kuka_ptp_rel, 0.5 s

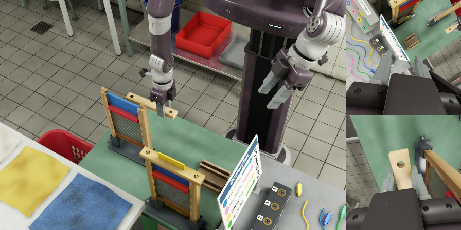R joints 2 56 34 86 4 1 -99, 417 -200 227, 5 0 -100, 100 5 5, 30. L joints 11 5 35 95 39 38 -82, 478 184 552, 29 -34 -90, -67 -74 7, 43. Torso joints 979. Base. Camera 1184 375 1305, -53 -38 -76, -53 85 -5

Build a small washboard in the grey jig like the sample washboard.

R: PTP_REL {A1 2.49, A2 -14.77, A3 -5.26, A4 8.14, A5 -3.52, A6 12.50, A7 2.49}
R: GRIP(0.5)
